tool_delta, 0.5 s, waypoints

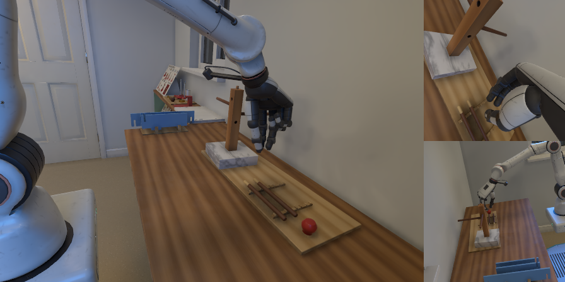R 163 236 580, 12 98 -18, 62 7 79, 17, tips 21 47 176, 33 85 178, 9 85 178, -14 57 94, -30 55 84. Base. Camera 404, 2 38 93, 100 -6 0

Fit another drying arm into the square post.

R461497612499526553501t500500500m500500500r500500499l500500500 B500500500
